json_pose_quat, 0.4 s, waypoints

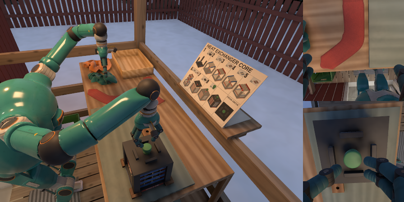R 557 -381 232, 1 0 -100, -99 -11 -1, 35, tips 0 -27 145, 12 24 147, -12 24 146. L 439 207 245, 0 0 -100, 0 -100 0, 126, tips 0 75 145, 12 -74 147, -12 -74 147. Camera 436 -808 770, 23 75 -61, 96 -26 4
{"right": {"position": [0.557, -0.381, 0.232], "rotation": [0.002, -0.746, 0.666, -0.002], "gripper": 0.035, "thumb": [0.000, -0.027, 0.145], "index": [0.012, 0.024, 0.147], "middle": [-0.012, 0.024, 0.146]}, "left": {"position": [0.439, 0.207, 0.245], "rotation": [0.000, -1.000, 0.000, 0.000], "gripper": 0.126, "thumb": [0.000, 0.075, 0.145], "index": [0.012, -0.074, 0.147], "middle": [-0.012, -0.074, 0.147]}}

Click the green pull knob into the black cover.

{"right": {"position": [0.520, -0.355, 0.291], "rotation": [0.001, -0.746, 0.666, -0.002], "gripper": 0.069, "thumb": [0.000, -0.043, 0.145], "index": [0.012, 0.043, 0.147], "middle": [-0.012, 0.043, 0.146]}, "left": {"position": [0.439, 0.207, 0.244]}}
